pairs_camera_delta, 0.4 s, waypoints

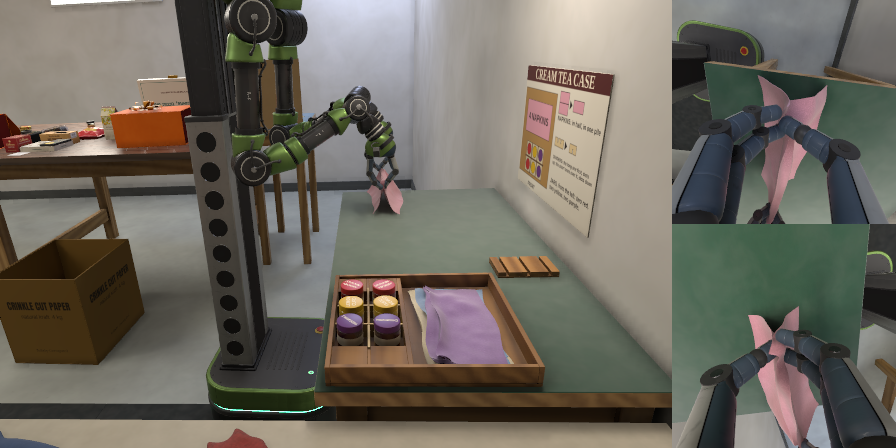R 137 -122 1412, 4 94 34, -99 -1 16, 0, tips 0 -11 143, 12 0 145, -12 2 145. L 151 -200 1596, 4 94 34, 100 -3 -3, 0, tips 0 4 142, 12 -11 143, -12 -4 145. Base. Camera 487, -5 -93 -35

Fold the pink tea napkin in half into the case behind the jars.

R: position x=+13 y=-29 z=-12 rotation rx=+0.2 ry=-0.2 rz=+0.5 grip=+1 thumb thumb_x=+0 thumb_y=+17 thumb_z=-8 index index_x=+0 index_y=-14 index_z=-8 middle middle_x=+0 middle_y=-14 middle_z=-7 | L: position x=+12 y=-33 z=-13 rotation rx=+0.3 ry=+0.9 rz=+0.4 thumb thumb_x=+0 thumb_y=-13 thumb_z=-7 index index_x=+0 index_y=+6 index_z=-2 middle middle_x=+0 middle_y=+15 middle_z=-7 | base forward=+0 left=+0 turn_left=+0.0
